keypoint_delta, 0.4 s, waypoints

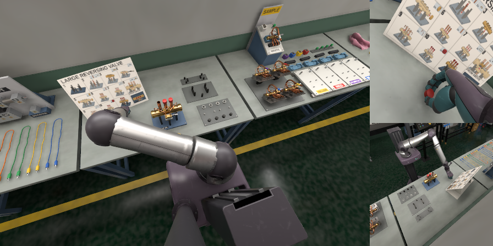R -402 811 454, 0 100 0, -45 0 89, 14, tips 15 31 124, 26 59 125, 7 61 125, -10 41 58, -21 40 52. Base. Camera 822, 0 89 46, 100 0 0

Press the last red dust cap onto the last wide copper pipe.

R515427499494500512506500488t504531487i496484493m499484492r500501498l500501499 B500500500
